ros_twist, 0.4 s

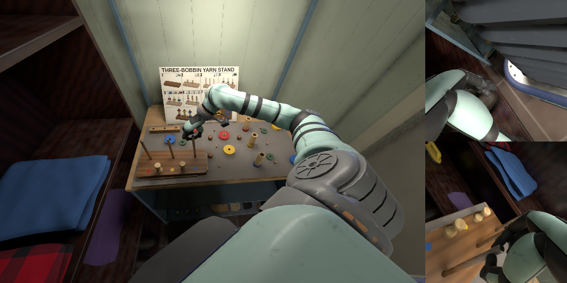R 430 -211 985, 3 4 -100, 27 96 5, 1, tips 15 27 90, 16 45 92, 5 37 53. L 39 246 467, -25 13 -96, -85 44 28, 81, tips 13 10 103, 18 -89 104, 3 -90 105. Base. Head -36 48. Camera 86 -47 1434, 50 -39 -77, -58 -81 4

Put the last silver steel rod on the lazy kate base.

right_twist: {linear: {x: -0.001, y: 0.000, z: -0.006}, angular: {x: 0.00, y: 0.00, z: 0.00}}
right_gripper: {position: 0.001}
right_thumb: {thumb_x: 0.000, thumb_y: 0.000, thumb_z: 0.000}
right_index: {index_x: 0.000, index_y: 0.000, index_z: 0.000}
right_middle: {middle_x: 0.000, middle_y: 0.000, middle_z: 0.000}
left_twist: {linear: {x: 0.000, y: 0.000, z: 0.000}, angular: {x: 0.00, y: 0.00, z: 0.00}}
left_gripper: {position: 0.081}
left_thumb: {thumb_x: 0.000, thumb_y: 0.000, thumb_z: 0.000}
left_index: {index_x: 0.000, index_y: 0.000, index_z: 0.000}
left_middle: {middle_x: 0.000, middle_y: 0.000, middle_z: 0.000}
cmd_vel: {linear: {x: 0.000, y: 0.000}, angular: {z: 0.000}}
head: {pan: 0.00, tilt: 0.00}
